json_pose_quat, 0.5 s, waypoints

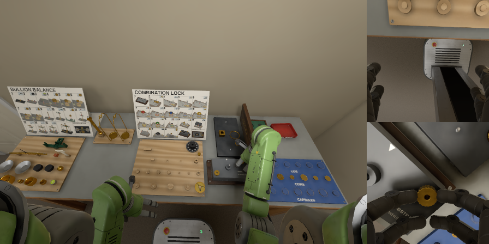R 404 -293 72, 0 0 -100, 71 -71 0, 20, tips 19 -18 131, 18 18 131, -18 9 128, -18 -10 128. L 188 187 121, 0 0 -100, 0 -100 0, 126, tips 18 74 147, 18 -74 147, -18 -74 147, -18 74 147. Base. Camera 106 2 797, 61 1 -79, 2 -100 0
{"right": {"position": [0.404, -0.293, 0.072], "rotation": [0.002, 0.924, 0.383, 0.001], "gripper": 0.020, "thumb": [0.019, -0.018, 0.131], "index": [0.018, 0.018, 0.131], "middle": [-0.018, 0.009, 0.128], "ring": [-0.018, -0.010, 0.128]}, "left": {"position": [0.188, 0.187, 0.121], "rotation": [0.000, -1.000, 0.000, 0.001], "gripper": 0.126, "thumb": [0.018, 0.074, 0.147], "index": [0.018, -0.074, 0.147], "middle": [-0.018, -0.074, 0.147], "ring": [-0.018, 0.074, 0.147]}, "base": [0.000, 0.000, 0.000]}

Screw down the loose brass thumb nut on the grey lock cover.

{"right": {"position": [0.401, -0.290, 0.073], "rotation": [-0.002, 0.968, 0.252, 0.001], "gripper": 0.025, "thumb": [0.019, -0.021, 0.130], "index": [0.018, 0.021, 0.131], "middle": [-0.018, 0.011, 0.127], "ring": [-0.018, -0.012, 0.127]}}
